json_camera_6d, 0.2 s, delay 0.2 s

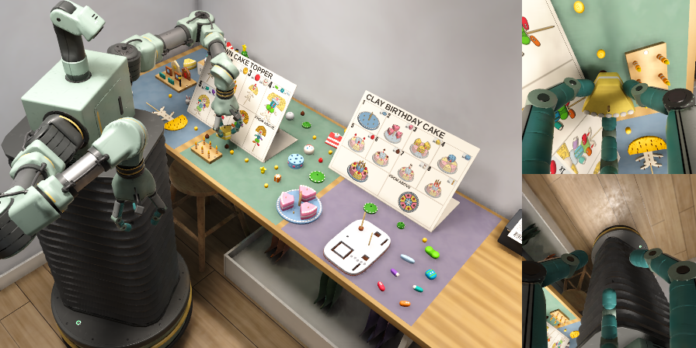R -283 101 1201, -4 73 68, -98 -16 12, 53, tips 0 -35 147, 30 17 147, -30 18 146. L -127 -157 1832, -5 73 68, -51 57 -64, 36, tips 0 26 147, 23 -13 147, -23 -13 146. Base. Camera 2018, 4 -73 -68
{"right": {"position": [-0.283, 0.101, 1.201], "rotation": [-0.195, 0.665, -0.721, -0.980, -0.161, 0.117], "gripper": 0.053, "thumb": [0.000, -0.035, 0.147], "index": [0.030, 0.017, 0.147], "middle": [-0.030, 0.018, 0.146]}, "left": {"position": [-0.127, -0.157, 1.832], "rotation": [0.860, 0.377, -0.345, -0.509, 0.572, -0.643], "gripper": 0.036, "thumb": [0.000, 0.026, 0.147], "index": [0.023, -0.013, 0.147], "middle": [-0.023, -0.013, 0.146]}, "base": [0.000, 0.000, 0.000]}

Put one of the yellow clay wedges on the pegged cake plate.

{"right": {"position": [-0.282, 0.101, 1.201], "rotation": [-0.195, 0.665, -0.721, -0.980, -0.161, 0.116], "gripper": 0.053, "thumb": [0.000, -0.035, 0.147], "index": [0.030, 0.017, 0.147], "middle": [-0.030, 0.018, 0.146]}, "left": {"position": [-0.055, -0.108, 1.775], "rotation": [0.859, 0.378, -0.345, -0.509, 0.572, -0.643], "gripper": 0.022, "thumb": [0.000, 0.014, 0.143], "index": [0.009, -0.005, 0.141], "middle": [-0.010, -0.005, 0.141]}, "base": [0.000, 0.000, -0.001]}
